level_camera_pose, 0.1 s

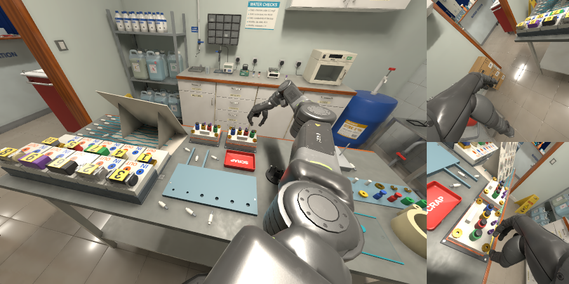R 253 417 683, 0 100 0, -96 0 26, 28, tips 15 25 124, 24 68 125, 6 68 125, -10 40 66, -21 40 60. L -533 151 -310, 0 100 0, 75 0 -67, 96, tips 15 12 123, 21 -106 124, 4 -106 125, -13 -107 122, -28 -104 102. Base. Head -48 38. Camera 538, 2 63 77, 100 -3 0
R563604421500600500404500526028t500500500i500500500m500500500r500500500l500500500 L367538172500600500575500433096t500500500i500500500m500500500r500500500l500500500 B500500500 E500500

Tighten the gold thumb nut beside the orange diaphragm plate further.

R564605421501600500404500527028m500501500
